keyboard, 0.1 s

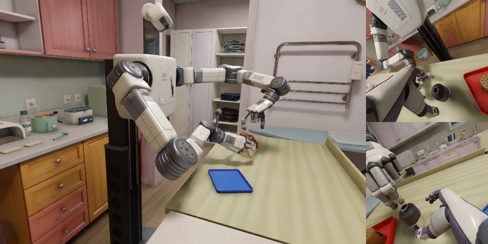R 295 328 937, 58 50 64, 75 -1 -67, 78, tips 15 0 124, 23 93 126, 6 93 125, -10 40 66, -21 39 59. L 346 249 985, 0 100 0, 98 0 19, 79, tips 15 0 124, 23 -94 126, 7 -94 125, -10 -40 66, -21 -39 60. Base. Camera 1281, 1 23 97, 100 -3 0

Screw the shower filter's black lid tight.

R> a3 r4 s4 x1 L> d15 r10 w4 x1 middle -1 0 0
